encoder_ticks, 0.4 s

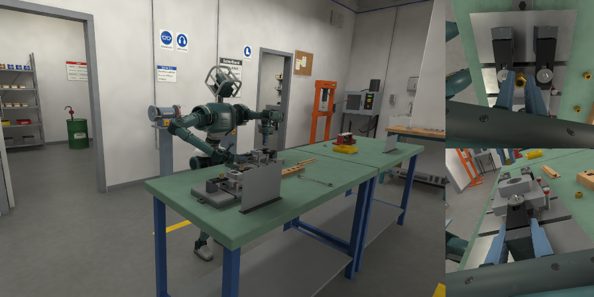R joints 80 74 -111 103 -2 50 -118, 406 -196 75, 11 97 -21, 99 -11 0, 30. L joints 90 22 -81 100 -88 99 147, 425 39 135, 0 1 -100, 93 -37 0, 16. Torso joints 399. Base. Camera 1372 -1460 502, -65 73 -23, 74 67 3
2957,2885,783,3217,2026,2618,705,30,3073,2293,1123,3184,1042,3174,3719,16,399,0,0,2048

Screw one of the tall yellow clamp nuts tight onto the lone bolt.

2957,2885,783,3218,2026,2619,704,0,3088,2050,1108,2995,1029,3158,3795,0,399,0,0,2048
